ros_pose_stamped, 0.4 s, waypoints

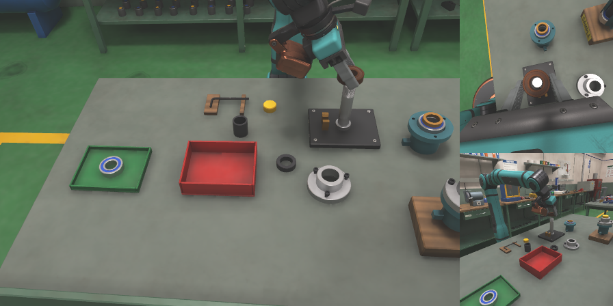R 477 145 158, -4 54 -84, 100 8 0, 51. Camera 1178 55 662, -67 -16 -73, -16 98 -7
pose: {position: {x: 0.4768, y: 0.1454, z: 0.1583}, orientation: {x: -0.653, y: -0.703, z: -0.189, w: 0.207}}
gripper: {position: 0.0512}

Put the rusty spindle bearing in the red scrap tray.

pose: {position: {x: 0.5167, y: 0.0780, z: 0.1588}, orientation: {x: -0.500, y: -0.841, z: -0.106, w: 0.178}}
gripper: {position: 0.0413}
